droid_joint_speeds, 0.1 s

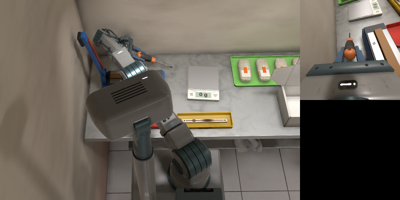R joints -32 77 -5 36 -38 95 -46, 679 188 942, 1 -78 -62, -99 8 -12, 32. Torso joints 589. Base. Camera -448 110 2315, 54 2 -84, 0 -100 -3

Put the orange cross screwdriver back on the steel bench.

[0.14, -0.28, 0.22, 0.47, 0.21, -0.62, 0.14, 0.74, -0.001, 0.000, 0.000, 0.00]
